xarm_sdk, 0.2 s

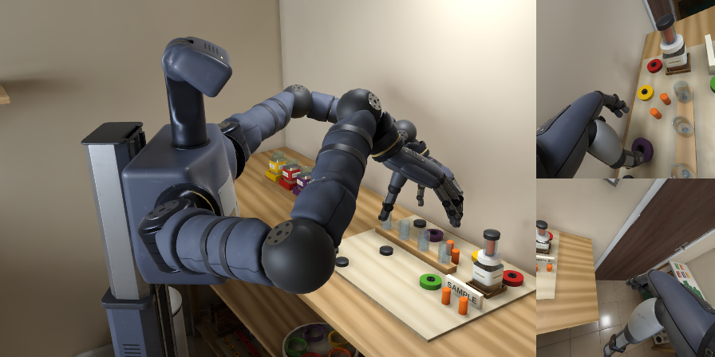R 486 -148 390, 0 0 -100, 100 0 0, 96, tips 15 -12 123, 21 106 124, 4 106 125, -13 107 122, -28 104 102. L 614 428 137, 0 -1 -100, -96 29 0, 69, tips 15 -4 125, 24 -89 125, 6 -88 125, -10 -40 66, -22 -39 59. Base. Camera 360 -1087 857, -13 91 -39, 99 12 -5
right.set_servo_cartesian([486.5, -148.4, 389.5, 180.0, 0.0, 90.0])
right.set_gripper_position(850)
right.move_thumb(14.9, -12.0, 123.1)
right.move_index(21.1, 105.6, 124.2)
right.move_middle(4.0, 106.3, 125.3)
right.move_ring(-12.5, 106.7, 121.6)
right.move_little(-28.1, 104.4, 102.2)
left.set_servo_cartesian([614.0, 427.7, 136.9, 179.9, -0.5, -106.9])
left.set_gripper_position(612)
left.move_thumb(15.4, -4.4, 124.6)
left.move_index(23.9, -88.6, 125.3)
left.move_middle(6.1, -88.4, 125.1)
left.move_ring(-9.8, -40.4, 65.9)
left.move_little(-21.6, -39.4, 59.3)
base.move(0.0, 0.0, 0.0)

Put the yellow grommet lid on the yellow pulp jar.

right.set_servo_cartesian([486.3, -148.5, 389.9, 180.0, 0.0, 90.0])
left.set_servo_cartesian([662.7, 392.2, 131.7, 180.1, 0.2, -102.9])
left.move_thumb(15.7, -4.6, 124.5)
left.move_index(23.8, -88.7, 125.2)
left.move_middle(6.1, -88.5, 125.1)
left.move_ring(-9.8, -40.4, 65.4)
left.move_little(-21.0, -39.5, 58.8)
